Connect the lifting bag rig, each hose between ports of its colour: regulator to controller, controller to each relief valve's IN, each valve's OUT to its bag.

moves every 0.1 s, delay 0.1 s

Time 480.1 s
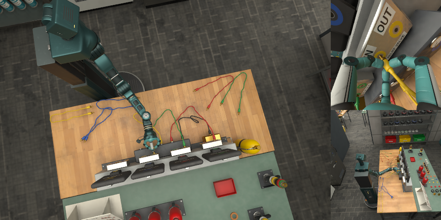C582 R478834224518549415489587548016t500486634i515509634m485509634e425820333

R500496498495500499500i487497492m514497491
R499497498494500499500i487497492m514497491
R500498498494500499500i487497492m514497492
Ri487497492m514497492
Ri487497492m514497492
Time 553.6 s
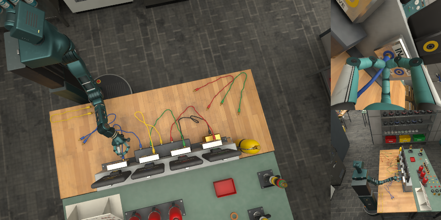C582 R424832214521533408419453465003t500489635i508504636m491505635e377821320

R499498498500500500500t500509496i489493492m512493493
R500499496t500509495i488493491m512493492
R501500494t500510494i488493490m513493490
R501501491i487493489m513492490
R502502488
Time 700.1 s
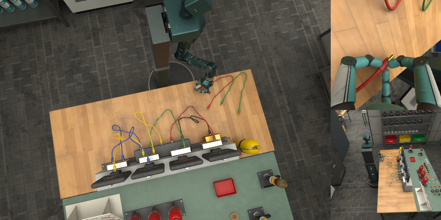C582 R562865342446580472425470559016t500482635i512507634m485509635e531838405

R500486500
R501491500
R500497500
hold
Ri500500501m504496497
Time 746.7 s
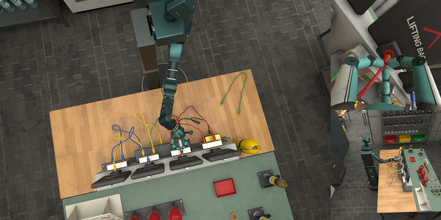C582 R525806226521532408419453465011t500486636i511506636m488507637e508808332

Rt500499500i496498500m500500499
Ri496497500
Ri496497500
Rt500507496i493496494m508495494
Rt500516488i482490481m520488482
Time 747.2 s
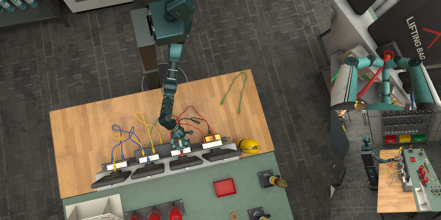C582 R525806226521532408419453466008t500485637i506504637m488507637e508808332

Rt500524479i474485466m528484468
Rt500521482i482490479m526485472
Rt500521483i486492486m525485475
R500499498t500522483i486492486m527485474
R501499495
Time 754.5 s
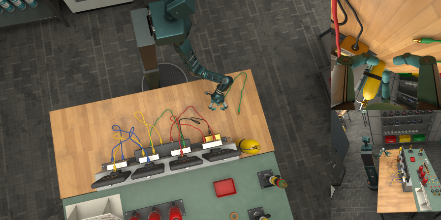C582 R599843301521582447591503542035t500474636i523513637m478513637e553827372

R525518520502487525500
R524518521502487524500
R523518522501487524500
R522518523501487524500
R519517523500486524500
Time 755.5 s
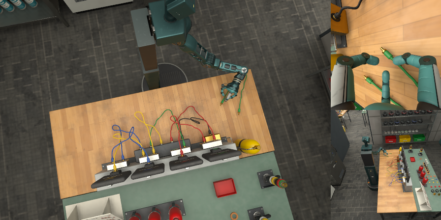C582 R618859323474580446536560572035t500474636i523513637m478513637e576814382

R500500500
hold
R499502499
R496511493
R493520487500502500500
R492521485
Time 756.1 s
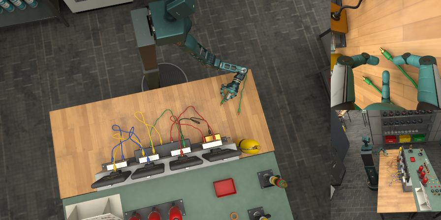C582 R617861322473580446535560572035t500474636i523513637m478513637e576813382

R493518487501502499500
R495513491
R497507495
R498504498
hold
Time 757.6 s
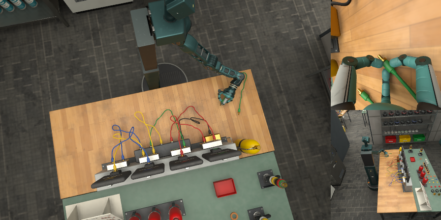C582 R614870316472581448538559571018t500485633i516509635m485509635e578810377

R499495500i494497497
R499489500i493496496m506497496
R500485500m506497496
R500486500m507497496
R499488500m507497496
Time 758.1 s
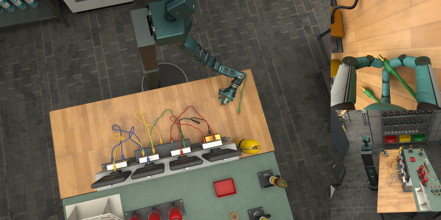C582 R614865315472580447538559571017t500485634i516509635m485509635e576813378

R500487500m507497496
R500486500m507497496
R500491501i492497495m507497495
Rt500499501i492497495m507498495
R500500500i492497495m507498495
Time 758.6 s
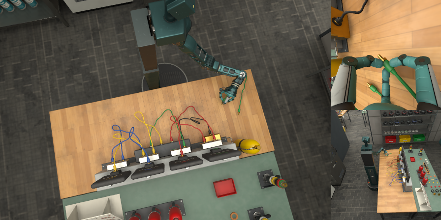C582 R614860316472580447538559571017t500484634i516509635m485509635e574814378

Ri492497495m507498495
Ri492497495m507498496
R494495502498500501500t500503499i488495492m511496493
R484488505494500503500t500505498i487494491m513495492
R470481509491501505500i486494490m513495491
R457474512489501506500t500502499i486494490m513495490
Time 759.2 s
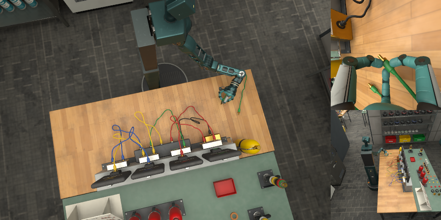C582 R611857316471578444536563569017t500485634i516509635m485509635e571817380

R449471513488503506500i486494490m514495490
R446471513489504505500t500500501i486494490m514495490
R444474511491505504500i485495490m514495490
R443477508493506503500i485495489m514495489
R442479502494506501500t500500501i485495489m514496489
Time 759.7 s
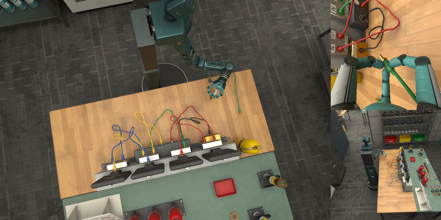C582 R584842322462563432533578553015t500487633i516509635m485508635e549832388

R441480495495506501500i485495489m514496489
R442480489495506502500i485495489m514496490
R444480485494506502500i485495489m514496490
R445479483493505503500t500500501i485495489m515496490
R445478483493505504500i485495489m515496490
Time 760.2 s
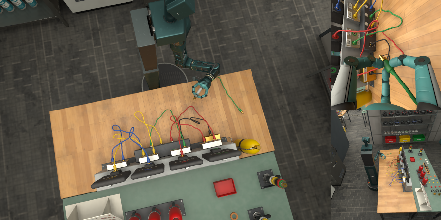C582 R552831319453556431537583542016t500487633i516509635m485508635e529837391

R446477482493505505500i485495489m515496490
R448476480493505506500i484495489m515496490
R450477474494503508500t500500501i484495489m515496490
R453479468494501509500i484495488m515496489
R459485460495499508500i484495489m515497490
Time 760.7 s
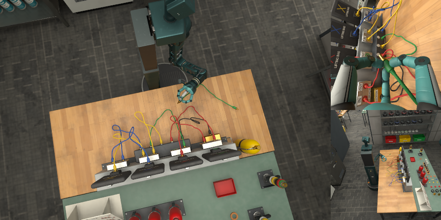C582 R522818307443542430532590529016t500486634i516509635m485508635e519838395

R467493451497495507500i484496488m515497489
R474501444498491504500i484496488m515497489
R479507441498488502500i484496488m515497489
R482511440499486501500i485496490m514497490
R484513440500483500500i485496490m515497490
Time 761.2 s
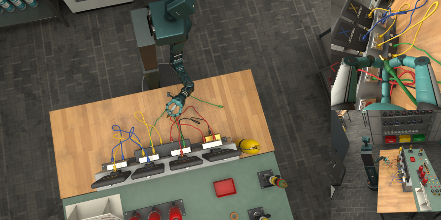C582 R505815281447533422520595526016t500485635i515509635m486508634e520838389

R489515440501480500500i485496490m515497490
R495519442502477500500i485496489m515497489
R504522447503474499500i485496489m515497489
R511524454505473498500i485496489m515497490
R518523463507473498500i485496489m515497490
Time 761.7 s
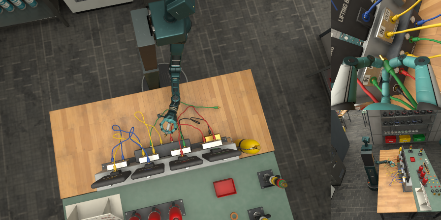C582 R501823250479535409507594534016t500485635i515509635m486508634e517835373

R522520471508474499500i485497490m515497490
R521518479509479500500t500500501i485497490m515497490
R516514487509485500500i485497489m515497490
R510509493506491500500i484496489m515497490
R504504498503496500500i485497490m515497490
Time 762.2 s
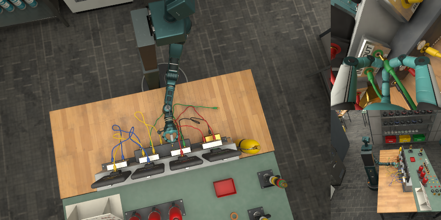C582 R512834236515548413492588547016t500485635i515509634m486508634e512830359

Rt500500499i485497490m515497490
R500499500i485497490m515497490
Ri485497490m515497490
R502499497i485497489m516497489
R504499493t500501501i484496489m515498490
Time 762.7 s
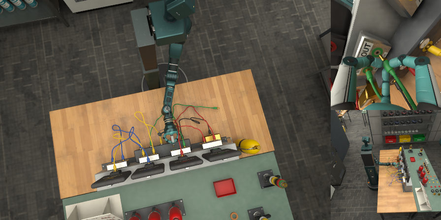C582 R513835236518550415490587549017t500484635i515509634m486508634e511829358

R504499492i485497490m514498491
R502499494i485497490m514498491
R501499495i485497490m514498491
R501500495i484497490m514498491
R500499496500498499500i484497490m515498491
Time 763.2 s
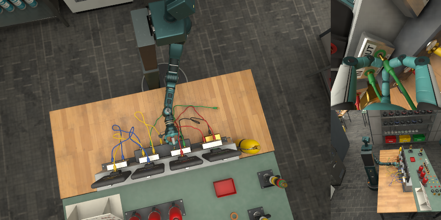C582 R515834232518550415490587549016t500484635i515509634m486508634e512827355

R499498497500495498500i485497490m515498491
R499497498498495498500i485497490m515498491
R500496498496497498500i485497490m514498491
R501496498494499499500t500505495i489494493m510494493
R501497498493500499500
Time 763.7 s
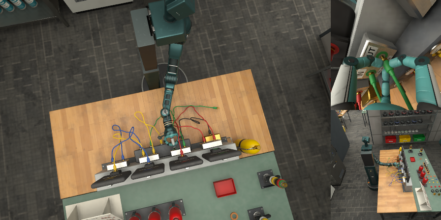C582 R515834231525547415490588546016t500485636i515509634m486508634e510826353

R500499499495500499500
R500499499t500501499
R500499499499500500500
Rt500500501
Rm511494492
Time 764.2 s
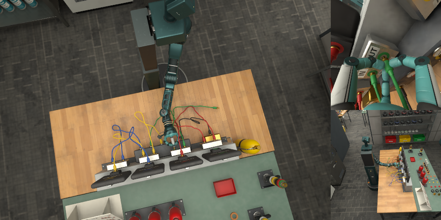C582 R515833230525541412491591540014t500489631i515509634m486508634e510826353

Rt500501500m510494493
Rt500508494i480489484m519489484
R500498500t500515487i473484472m527485472
R500497499i472484471m527484471
R500498498t500513490
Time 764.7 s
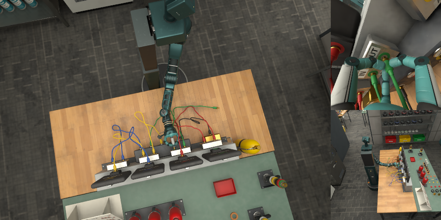C582 R515833230525541412491591540013t500490630i515509635m486508635e510826353

R501498497t500511493i473484471m526485471
R501499496t500507498m526485471
R501498496t500502503i473485472m525486473
R501499496t500500504i474486473m525486474
Rt500500504i475486474m524487475
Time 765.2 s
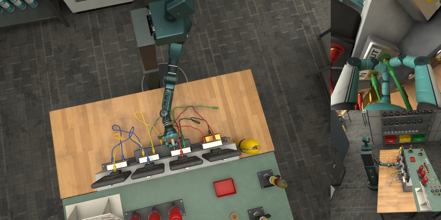C582 R515832229525541412491591540011t500494626i516509636m485508636e510825352

R501500497i475487474m524488476
Ri475487475m523488476
Ri476488476m523488477
Ri477488478m523489478
Rt500502499i477489478m522489478
Rt500502500i479490480m521490480
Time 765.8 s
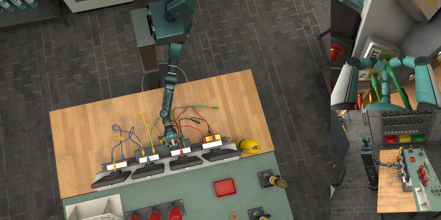C582 R515832229525540412491591539012t500491631i516509636m485508636e510825351

Rt500501500i488494492m511495492
R500499500t500501500i499500500m500500501
Rt500499499i501500500m499500500
R500499500t500498499i502501500m498501500
R499500504498501500500t500497500i502501500m498501500
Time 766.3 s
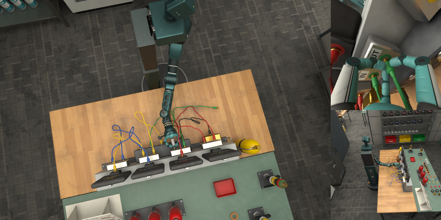C582 R515832229525540412491592539014t500491630i516509636m484509636e510825351

R498501509496502500500t500496501i503502500m497502500
R498502513495503500500t500491503i505503500m495503500
R497502514494503500500t500490504i503502500
R498501510496503500500t500491504m498501500
R499500504t500495503
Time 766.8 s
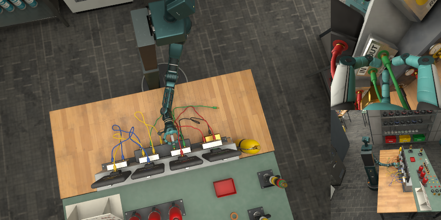C582 R514833234521533408493594532029t500480634i521512636m479512636e511828357

R500500501
Rt500499501
Rt500501500
Rt500505500i496498500m504498500
hold
Rm504498500
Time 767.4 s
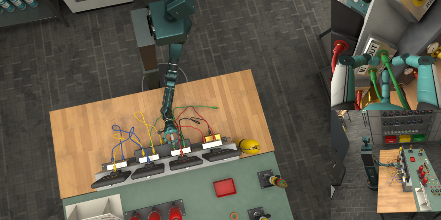C582 R513832234520533408493595532029t500478636i520512636m480512636e511829358

Rt500503500i496498500m504498500
Rt500503500i496498500m504498500
Rt500503500m504498500
Rt500503500i496498500m504498500
R500500500t500504500i496498500m504498500
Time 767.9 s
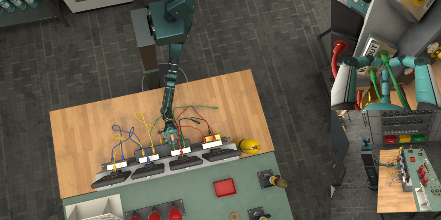C582 R513832234520533408493594532016t500484636i515508636m486508636e511829358

Rt500504500i496498500m504498500
Rt500504500i496498500m504498500
Rt500504500i496498500m504497500
Rt500504500i496498500m505497500
Rt500502500i495497499m501499499
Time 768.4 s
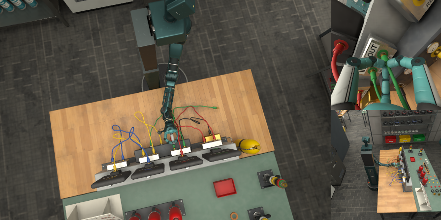C582 R514833234520533408493594532006t500490636i511506637m490506637e511829358

Rt500501499i498499498m503498498
R501500497t500509494i488493491m513493490
R501500494t500517486i477487478m524486477
R502500492t500522478i470483463m531482462
R502500490t500521479i469482462m531482461
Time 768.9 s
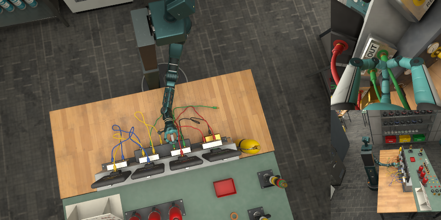C582 R514833234520533408493594532000t500496634i509505635m491505636e511829358

R503502489i470483464m531482463
R504503487t500520480m530483465
R503503489i470483465
R503502488
hold
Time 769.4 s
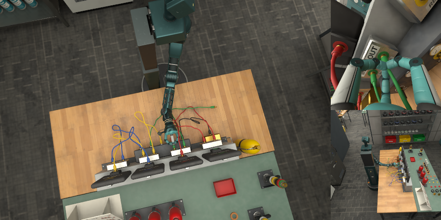C582 R514832232520532407493595531000t500497633i508505634m493504633e511828356

hold
R502501494
R500499499500500500500
R500499500
R500499501
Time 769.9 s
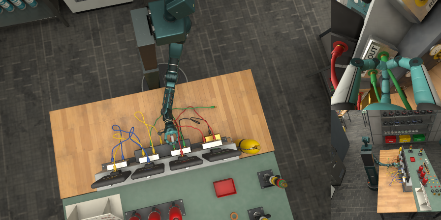C582 R514832233520532407493595531000t500497633i508505634m493504634e511828357

hold
R500499500
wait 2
Rt500517482i472484469m527484469
Rt500503494i486492486m513492487
Rt500485501i506504499m493504499
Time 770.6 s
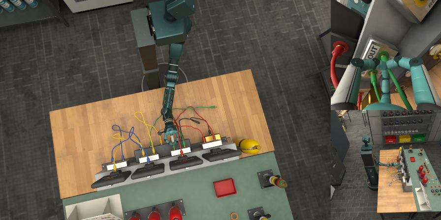C582 R514832233520532407493595531000t500497633i508505635m493504634e511828357

Rt500478504i514508502m485509502
Rt500476506i516509503m483510503
Rt500488503m486508503
Rt500497500i505503501m495503501
Ri501500500m501500500
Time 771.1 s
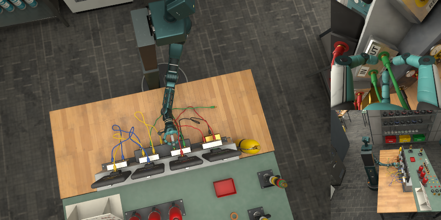C582 R514832233520532407493595531038t500473638i523513637m476514637e511828357

Ri499499500
hold
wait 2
R500499502
R498496507
R493490514500500501500
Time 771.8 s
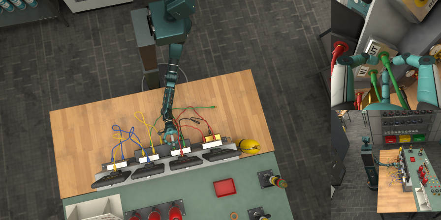C582 R514832233520532407493595531035t500474637i523513637m478513636e511828357

R486482521499499503500
R482478526499499501500
R483478527500500497500
R489479523500500487500
R497480517500500474500
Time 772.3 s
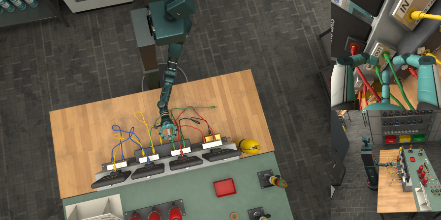C582 R507823244520532407493595531035t500474637i523513637m478513636e510832366

R501482510500500466500
R502484504499501463500
R502488502500501462500
R503491503501500462500
R505491504501499461500
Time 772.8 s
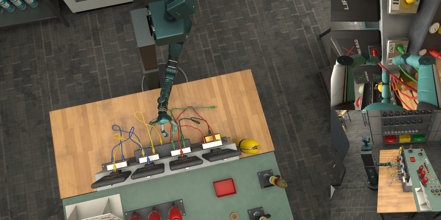C582 R506814250534515407548582531035t500474637i523513637m478513636e511834371

R506489506500498460500
R506487509499497459500
R506486511499497458500
R508486512500496458500
R509488512501496458500
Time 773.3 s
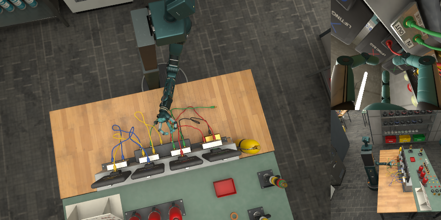C582 R509807253539486409590525535035t500474637i523513637m478513636e514835375

R511491512502495458500
R512494512503495458500
R514498512505495458500
R516502513507495458500
R518506514508495459500
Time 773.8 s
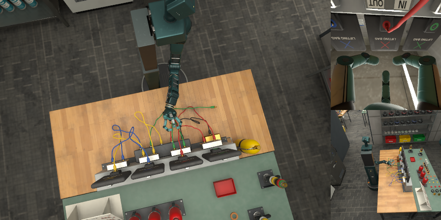C582 R515802260525463410577451541035t500474637i523513637m478513636e517837381

R519510515510495460500
R521513515512495460500
R522516515514496460500
R524518514515496460500
R526520514517496461500
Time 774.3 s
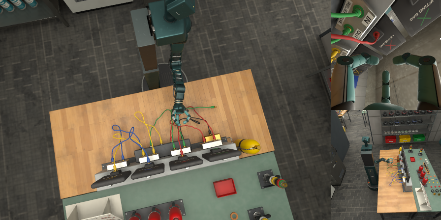C582 R525808268505471404515406529035t500474637i523513637m478513636e519838387

R528524514520497463500
R529527515523498464500
R530529516525499465500
R531530517527499467500
R533529518528500469500
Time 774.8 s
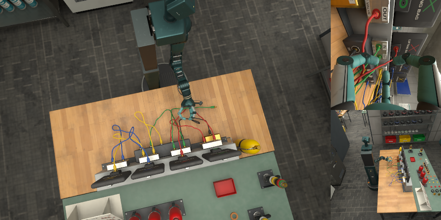C582 R541823277501510400447416491035t500474637i523513637m478513636e520838387

R534527519530500470500
R535525519532501470500
R535524519533501471500
R535524519534501474500
R534525519536501476500
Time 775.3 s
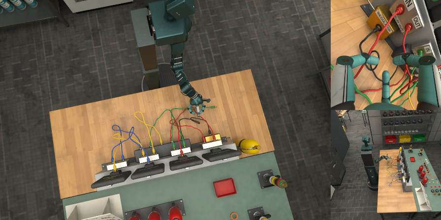C582 R561839288520558421413473459035t500474637i522513637m478513636e521837381

R533525520537502478500
R532524519538502480500
R530522517539503481500
R527521515540505482500
R522518513535505485500
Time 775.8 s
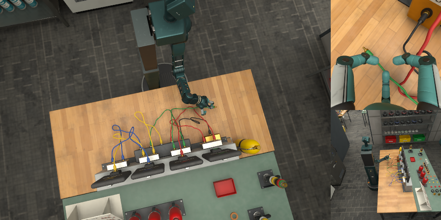C582 R579853301547584472413537467035t500474637i522513637m478513636e523834371

R516513509526504489500
R510507505516503494500
R504503502507501498500
hold
hold
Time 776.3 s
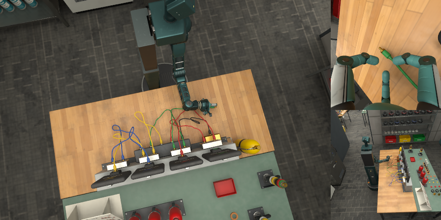C582 R587859306560580505420560494035t500474637i522513637m478513636e525832366

R508510500
R517521501500501500500
R518523501
R515519501
R511513501499500499500
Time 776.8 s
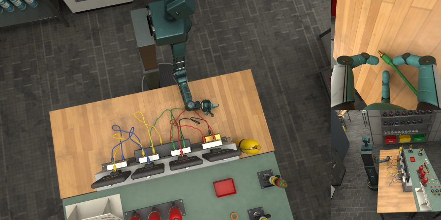C582 R593866306560580505420560494035t500474637i522513637m478513636e526832366

R507508501
hold
hold
R503502501t500502500i497498500m502499500
R505503501t500508500i492496500m507496500
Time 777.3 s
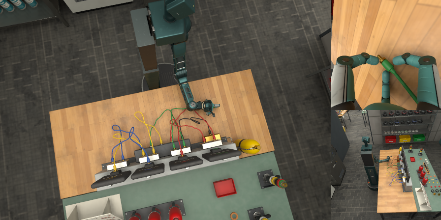C582 R596869306561579504421561494035t500474637i522513637m478513636e527832366

R504503501t500511500i490495500m509495500
Rt500501499i498499498m502499499
R501503500t500502497i495497496m505497497
R500504500t500503496i493496494m507496495
hold
